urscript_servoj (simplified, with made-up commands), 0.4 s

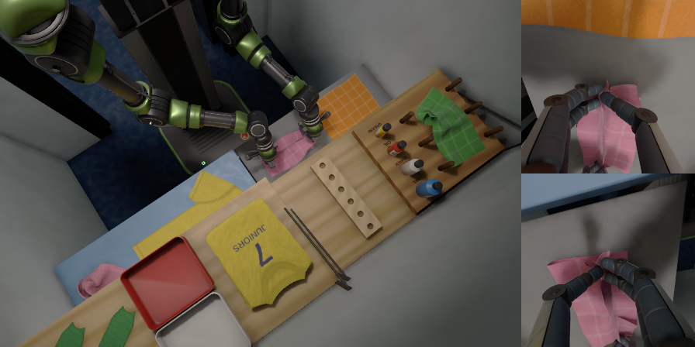R joints -52 7 71 141 61 73, 404 92 1, 0 0 -100, -99 12 0, 0, tips 0 -14 143, 12 -1 145, -12 1 144. L joints 14 -13 92 17 -41 154, 425 286 1, 0 -1 -100, 100 -5 0, 0, tips 0 -3 142, 12 -16 146, -12 -16 145. Torso joints 679. Base. Camera 664 -109 1376, -16 10 -98, 57 82 0
right: servoj([-0.9048, 0.1190, 1.2401, 2.4564, 1.0614, 1.2749])
right: rq_move(255)
right: set_thumb([0.000, -0.014, 0.143])
right: set_index([0.012, -0.001, 0.145])
right: set_middle([-0.012, 0.001, 0.144])
left: servoj([0.2486, -0.2260, 1.6032, 0.2956, -0.7207, 2.6898])
left: rq_move(255)
left: set_thumb([0.000, -0.003, 0.142])
left: set_index([0.012, -0.016, 0.146])
left: set_middle([-0.012, -0.016, 0.145])
set_torso([0.679])
set_base([0.000, 0.000, 0.0000])

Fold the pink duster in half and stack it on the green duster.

right: servoj([-0.9014, 0.1225, 1.2396, 2.4628, 1.0660, 1.2660])
right: set_thumb([0.000, -0.004, 0.139])
right: set_index([0.012, -0.011, 0.140])
right: set_middle([-0.012, -0.006, 0.140])
left: servoj([0.2494, -0.2259, 1.6036, 0.2957, -0.7207, 2.6892])
left: set_thumb([0.000, -0.014, 0.136])
left: set_index([0.012, -0.005, 0.142])
left: set_middle([-0.012, -0.006, 0.142])
set_base([0.000, 0.000, 0.0001])
